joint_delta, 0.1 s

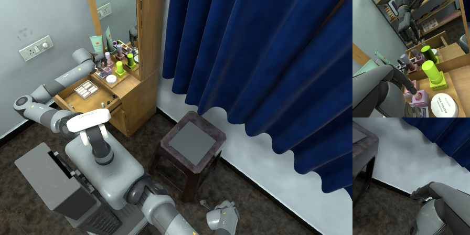R joints 38 127 -84 125 -139 12 -106, 338 -469 132, 0 0 -100, 97 -25 0, 96, tips 17 -13 122, 29 106 123, 6 107 125, -18 107 121. L joints -38 68 37 120 56 -61 38, 430 576 271, 9 -2 -100, -88 -46 -7, 14, tips 17 -25 124, 25 -68 125, 6 -44 75, -13 -40 67. Torso joints 413. Base. Camera -47 -330 1365, 43 28 -86, 68 -72 11

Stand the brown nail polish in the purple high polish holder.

R500500500500499500500500 L463425485564433495572501t500500500i500500500m500500500r500500500 B500500500
